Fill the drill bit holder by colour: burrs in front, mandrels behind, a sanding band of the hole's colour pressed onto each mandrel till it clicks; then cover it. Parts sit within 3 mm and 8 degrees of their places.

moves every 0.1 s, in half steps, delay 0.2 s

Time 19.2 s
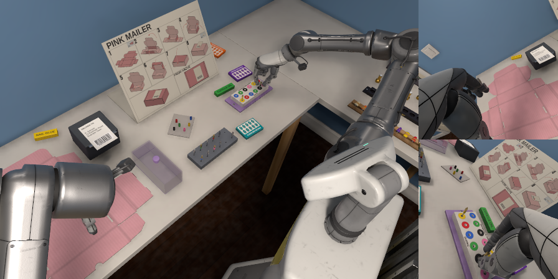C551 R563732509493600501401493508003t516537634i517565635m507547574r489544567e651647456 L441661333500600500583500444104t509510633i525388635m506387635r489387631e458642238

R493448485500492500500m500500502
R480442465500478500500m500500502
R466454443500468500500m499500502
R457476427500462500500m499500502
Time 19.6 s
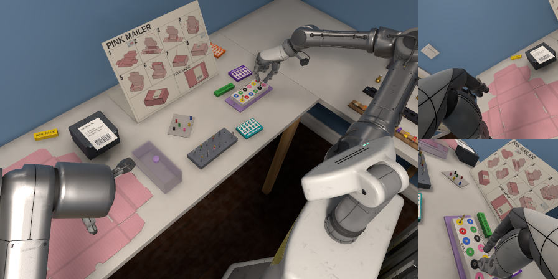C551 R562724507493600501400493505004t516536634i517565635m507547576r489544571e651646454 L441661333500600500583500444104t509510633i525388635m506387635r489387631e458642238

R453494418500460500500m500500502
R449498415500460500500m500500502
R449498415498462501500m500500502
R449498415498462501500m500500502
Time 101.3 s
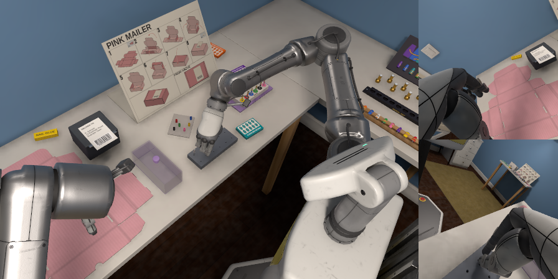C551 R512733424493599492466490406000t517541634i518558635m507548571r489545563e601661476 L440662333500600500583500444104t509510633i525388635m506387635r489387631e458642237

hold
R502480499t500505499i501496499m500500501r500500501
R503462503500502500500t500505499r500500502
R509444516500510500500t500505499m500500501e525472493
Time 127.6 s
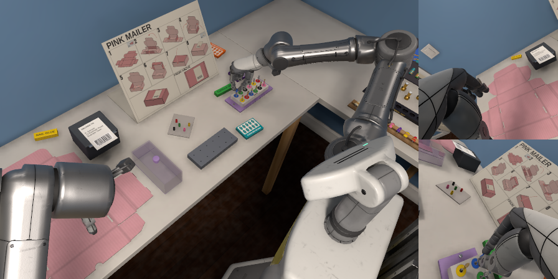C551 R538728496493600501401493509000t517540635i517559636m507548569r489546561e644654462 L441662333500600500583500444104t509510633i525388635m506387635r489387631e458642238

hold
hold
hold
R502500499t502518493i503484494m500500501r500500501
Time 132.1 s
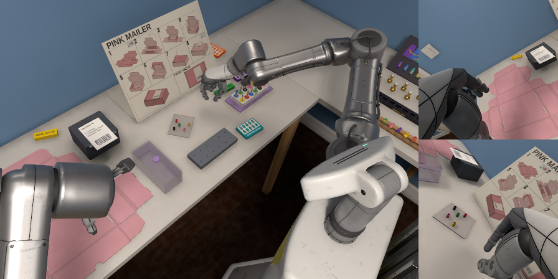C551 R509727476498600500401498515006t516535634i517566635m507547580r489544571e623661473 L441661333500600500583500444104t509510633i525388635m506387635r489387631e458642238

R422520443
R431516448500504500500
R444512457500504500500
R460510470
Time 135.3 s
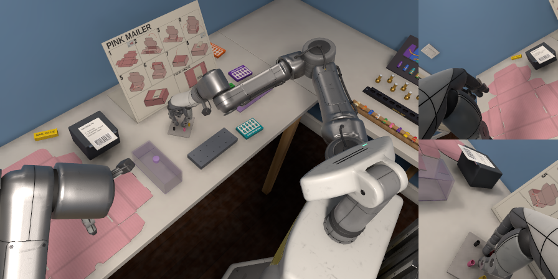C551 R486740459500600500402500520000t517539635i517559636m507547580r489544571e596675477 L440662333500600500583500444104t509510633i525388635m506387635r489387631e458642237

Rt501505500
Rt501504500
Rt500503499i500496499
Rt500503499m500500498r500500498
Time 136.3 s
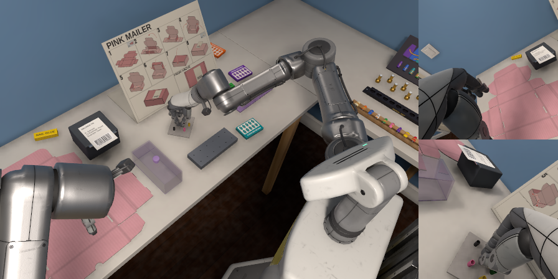C551 R486740459500600500402500520000t517542634i518556635m507547577r489544569e596675477 L440662333500600500583500444104t509510633i525388635m506387635r489387631e458642237

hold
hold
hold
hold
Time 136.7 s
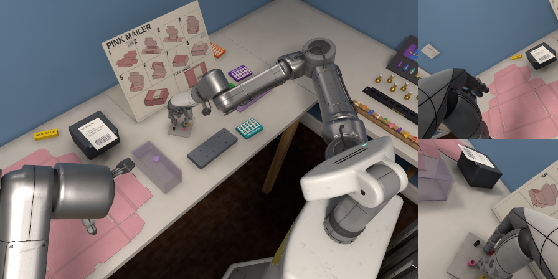C551 R486740459500600500402500520005t516535634i517565635m507547580r489544571e596675477 L440662333500600500583500444104t509510633i525388635m506387635r489387631e458642237

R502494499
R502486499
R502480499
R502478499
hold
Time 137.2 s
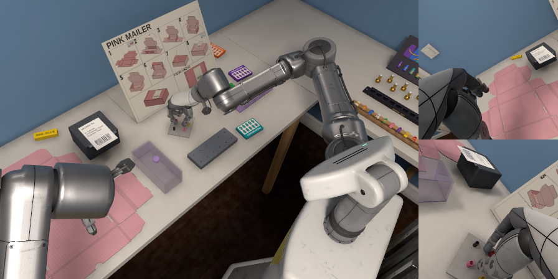C551 R486738459500600500402500520005t516535634i517566635m507547580r489544571e597673477 L440662333500600500583500444104t509510633i525388635m506387635r489387631e458642237

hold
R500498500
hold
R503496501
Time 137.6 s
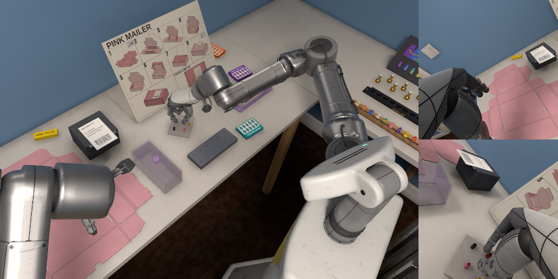C551 R486736459500600500402500520005t516535634i517566635m507547580r489544571e597673477 L440662333500600500583500444104t509510633i525388635m506387635r489387631e458642237

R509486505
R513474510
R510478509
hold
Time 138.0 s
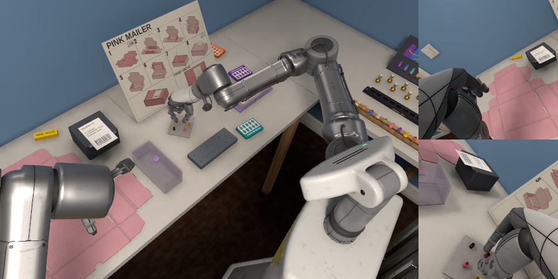C551 R487734460500600500402500520005t516535634i517566635m507547580r489544571e598671477 L440662333500600500583500444104t509510633i525388635m506387635r489387631e458642237

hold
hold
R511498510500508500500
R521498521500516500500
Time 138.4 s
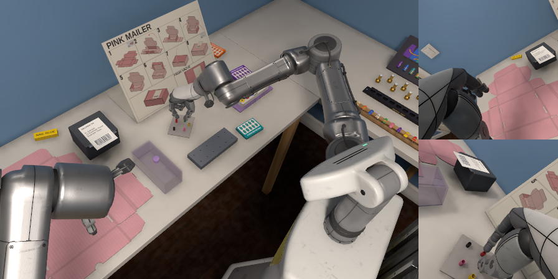C551 R487733461500600500402500520005t516535634i517566635m507547580r489544571e599670477 L440662333500600500583500444104t509510633i525388635m506387635r489387631e458642237

R526498528500518500500
R522498525500516500500
R515498515500512500500
hold
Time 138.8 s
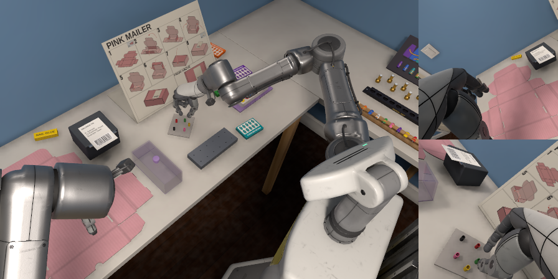C551 R491733465500600500404500529005t516535634i517566635m507547580r489544571e602670477 L441661333500600500583500444104t509510633i525388635m506387635r489387631e458642237

R502498499
hold
R499502498500498500500
R495514494500490500500
R491526489500482500500
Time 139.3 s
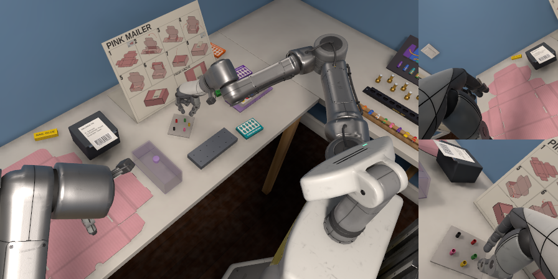C551 R492733467500600500405500532005t516535634i517566635m507547580r489544571e603670477 L440662333500600500583500444104t509510633i525388635m506387635r489387631e458642237

R493528490500486500500
R498524495500494500500
R502516499
R502508499
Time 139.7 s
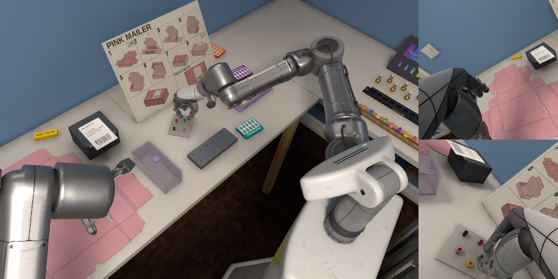C551 R491738465500600500403500524005t516535634i517566635m507547580r489544571e602673477 L440662333500600500583500444104t509510633i525388635m506387635r489387631e458642237

R500502500
hold
R502500499
Rt500502500i500499500
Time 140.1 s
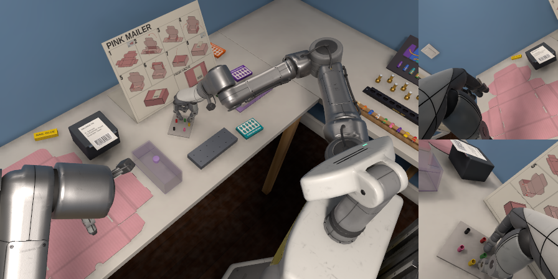C551 R490740465500600500403500524005t516535634i517566635m507547580r489544571e602674477 L440662333500600500583500444104t509510633i525388635m506387635r489387631e458642237

Rt501505500i500496500
hold
Rt501504500i501496500
Rt501504500i501495500
Rt500500499i500499500
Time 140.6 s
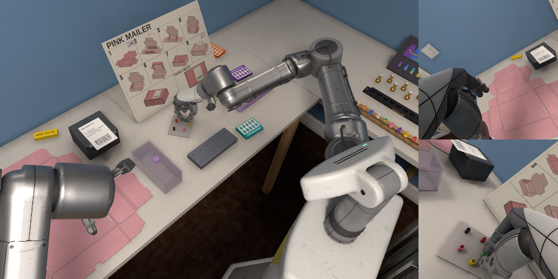C551 R491740465500600500403500524000t517539634i517562636m507547580r489544571e602674477 L440662333500600500583500444104t509510633i525388635m506387635r489387631e458642237

Rt500502499i500498499m500500499r500500499
Rm500500497r500500497
Rt500504500i500496499
Rm500500497
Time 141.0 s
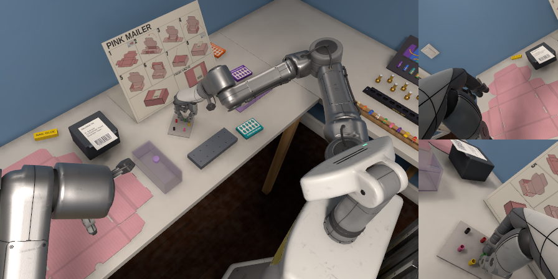C551 R491740465500600500403500524000t517540634i517561635m507547579r489544570e602674477 L440662333500600500583500444104t509510633i525388635m506387635r489387631e458642237

Rr500500499
R502496499t501506498i501495498
R502480499t501509497i501492497m500500497r500501497e497484499
R505462502498500501500t501510497i501491497
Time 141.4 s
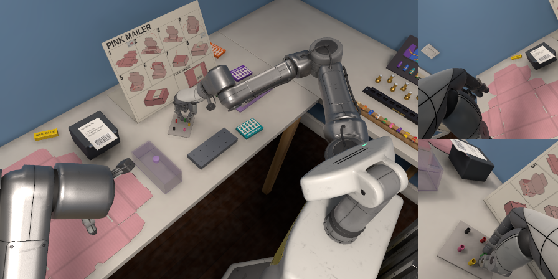C551 R491740465500600500403500524000t517540635i517561636m507547576r489544568e602674477 L440662333500600500583500444104t509510633i525388635m506387635r489387631e458642237

R523446518491498504500t501509497m500500497r500500497
R548444538483496506500t501509497m500500497r500501497
R573452560476494506500t501509497m500500497
R587468573474494505500t501508497m500500497r500501497
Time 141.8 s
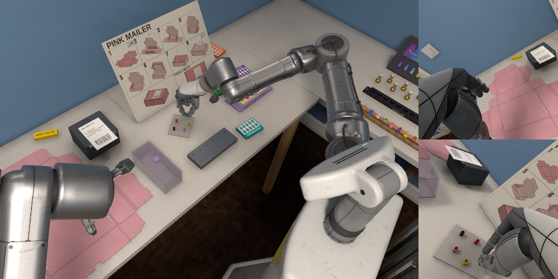C551 R495731469498600494403499523000t517541634i517561636m507547573r489544565e609667476 L440662333500600500583500444104t509510633i525388635m506387635r489387631e458642237

R594478578475494507500t501508497m500500497r500501497
R594478578475494507500
R596478578474494505500t501509498m500501498
R595478576474494505500
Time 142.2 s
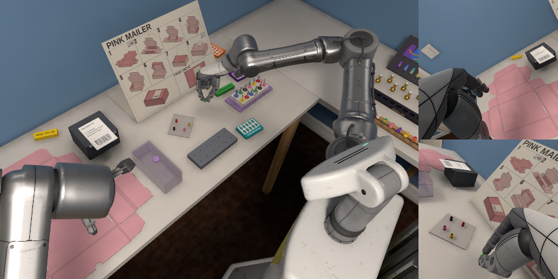C551 R513725483494597477402498519000t517541634i517560635m507548569r489546561e626660472 L441661333500600500583500444104t509510633i525388635m506387635r489387631e458642237

R595478576474494505500
R593480575475494507500
R587490568475492507500
R577506560476492504500e483518510
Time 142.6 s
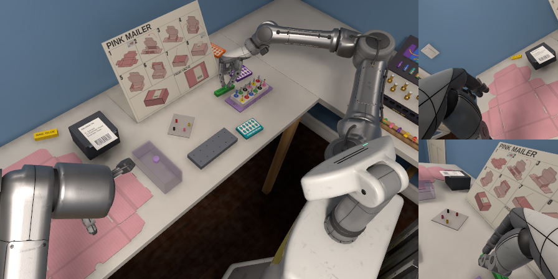C551 R530721496491592461401496516000t517541635i517560635m507549568r489546561e632659469 L441661333500600500583500444104t509510633i525388635m506387635r489387631e458642237

R550526539481494502500
R523538518487496501500
R508530503
hold
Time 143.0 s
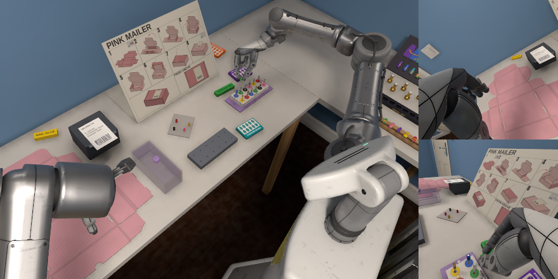C551 R543725507488584447401494512000t517541635i517560635m507549568r489546561e630663471 L441661333500600500583500444104t509510633i525388635m506387635r489387631e458642237

R500500496
R500498496
hold
hold
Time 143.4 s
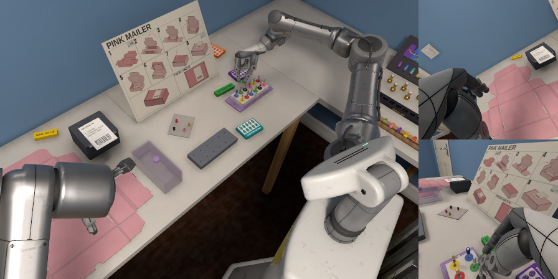C551 R543726507489584447401495512000t517541635i517560635m507549568r489546561e630664471 L441661333500600500583500444104t509510633i525388635m506387635r489387631e458642237

hold
R498496496
hold
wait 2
R502500490
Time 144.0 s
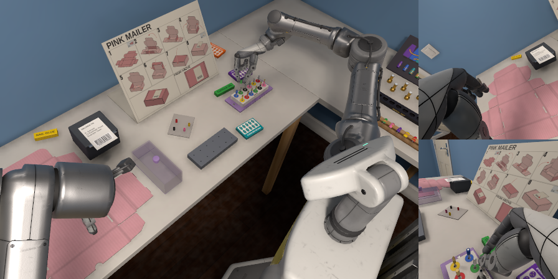C551 R543726507489584447401495512000t517541635i517560635m507549568r489546561e630664471 L441661333500600500583500444104t509510633i525388635m506387635r489387631e458642237

R503502483
R503504483
R501504488
R501504493
R500502496
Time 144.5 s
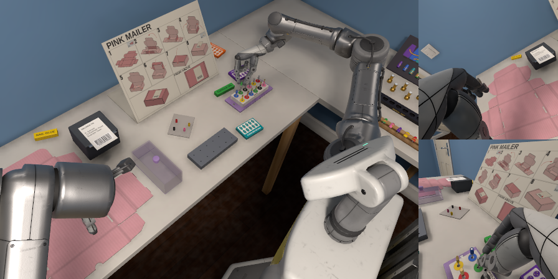C551 R543727505489584447401495512000t517541635i517560635m507549568r489546561e631664471 L441661333500600500583500444104t509510633i525388635m506387635r489387631e458642237

R500500496
R501498493
R500498491
hold
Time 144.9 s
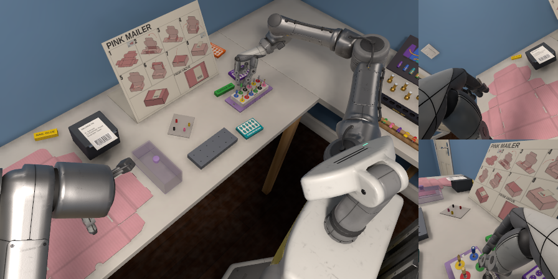C551 R543728504489584447401495512000t517541635i517560635m507549568r489546561e631664471 L441661333500600500583500444104t509510633i525388635m506387635r489387631e458642237

R499498494
R500498496503500501500
R501496493515500500500
R500494489530500498500
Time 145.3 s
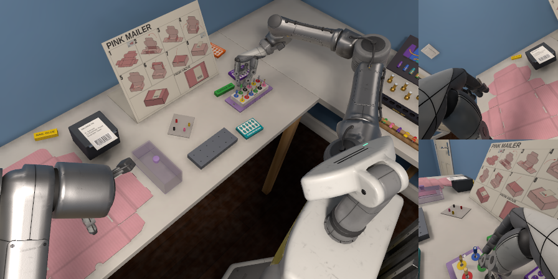C551 R543728503489584447401495512000t517541635i517560635m507549568r489546561e632663470 L441661333500600500583500444104t509510633i525388635m506387635r489387631e458642237

R501494487540500495500
R501494487542500496500
R501496488540500497500
R501496488540500497500
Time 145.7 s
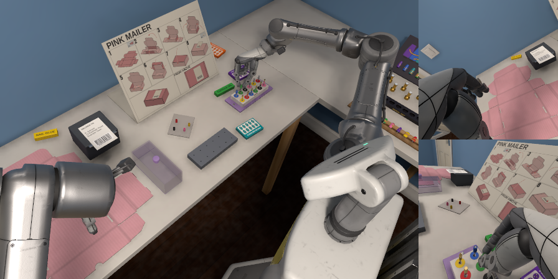C551 R543728502491592462401494511000t517541635i517560635m507549568r489546561e637659468 L441661333500600500583500444104t509510633i525388635m506387635r489387631e458642237

R501498487540500497500
R501498487539500498500
R500498489526500499500
hold
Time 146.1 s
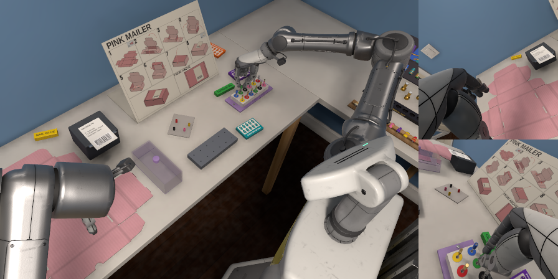C551 R543728501493600493401494509000t517541635i517560635m507549568r489546561e645654462 L441661333500600500583500444104t509510633i525388635m506387635r489387631e458642238

hold
hold
hold
hold
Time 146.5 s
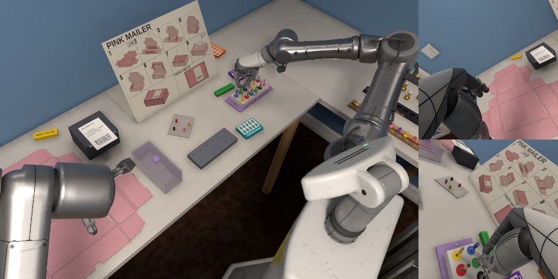C551 R543728501494600501401493509000t517541635i517560635m507549568r489546561e646653461 L441662333500600500583500444104t509510633i525388635m506387635r489387631e458642238

R502500499t502517493i503484494m500500501r500500501
R502504499t503528487i505473487
R501508497t504534483i507467483
R501508497t504533484i507467482m500500499
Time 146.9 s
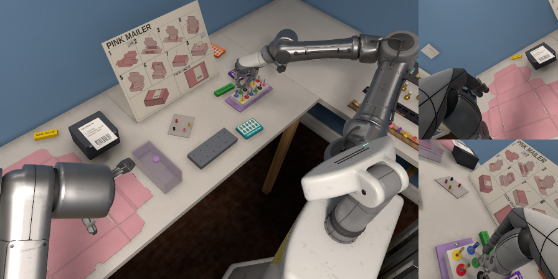C551 R543729501493600501401493509000t517542634i518560636m507549569r489546561e646653461 L441661333500600500583500444104t509510633i525388635m506387635r489387631e458642238

R501508497t504532484r500500499
R502510499t504532484i507467482
R502512499t504532484
R502516499t504532484
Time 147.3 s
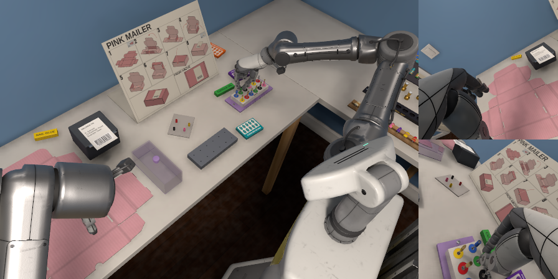C551 R543730501493600501401493509000t517543634i517560635m507549568r489546561e645654462 L441661333500600500583500444104t509510633i525388635m506387635r489387631e458642238

R502518499t504532484
R502520499t502524489i505474488
R502514499t501509497i502491497
R501508497t500499500i500501500
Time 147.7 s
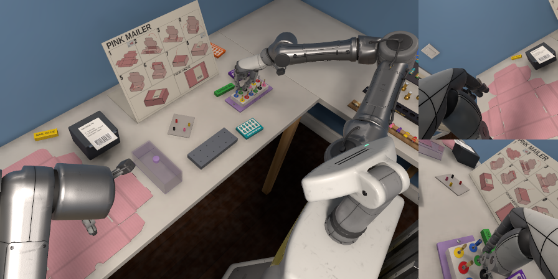C551 R543731501493600501401493509000t517543634i517560635m507549568r489546560e645654462 L441661333500600500583500444104t509510633i525388635m506387635r489387631e458642238

R501502497
hold
R504496498t500500499i500501500
Rt500498500i500503500
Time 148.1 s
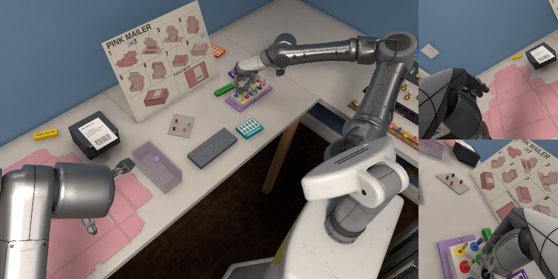C551 R543732501493600501401493509000t517541634i517562636m507549568r489546560e645655462 L440662333500600500583500444104t509510633i525388635m506387635r489387631e458642238

Rt499497500
Ri499502499
Ri499501500m500498503r500499504
R499494498t500499500m500497505r500499506
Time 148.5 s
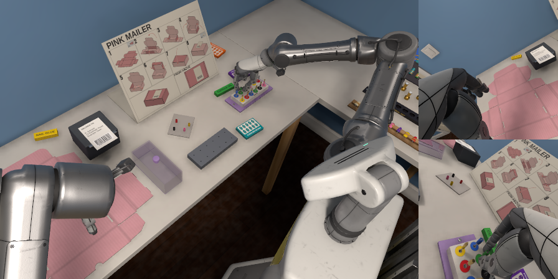C551 R543732501493600501401493509002t517539634i517565636m507549568r489546560e645654462 L441661333500600500583500444104t509510633i525388635m506387635r489387631e458642238

R501478497t500499500m499499508r500499506
R498456496t500497501i500501500m499500507r500499506
R485440485500504500500r500499505
R465442472499508498500r500499504
